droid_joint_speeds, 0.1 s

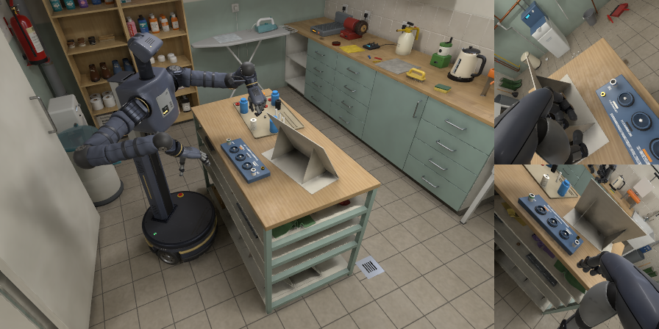R joints 128 89 -118 111 115 -68 -36, 432 -363 1093, 0 0 -100, 56 83 0, 96, tips 15 -12 123, 21 106 124, 4 106 125, -13 107 122, -28 104 102. L joints 79 21 -51 85 67 -96 10, 589 63 1139, -11 11 -99, -72 67 15, 7, tips 17 -31 106, 18 -63 108, 6 -43 74, -10 -40 66, -22 -40 59. Torso joints 731. Base. Camera 993 -1260 1930, -26 73 -63, 96 29 -5

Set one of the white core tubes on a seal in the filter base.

[0.00, 0.00, 0.00, 0.00, 0.00, 0.00, 0.00, 0.00, 0.000, 0.000, 0.000, 0.000, 0.000, 0.000, 0.000, 0.000, 0.000, 0.000, 0.000, 0.000, 0.000, 0.000, 0.000, -0.09, 0.44, 0.21, 0.04, 0.02, 0.06, -0.19, 0.93, 0.000, 0.000, 0.000, 0.000, 0.000, 0.000, 0.000, 0.000, 0.000, 0.000, 0.000, 0.000, 0.000, 0.000, 0.000, 0.000, 0.000, 0.000, 0.00]
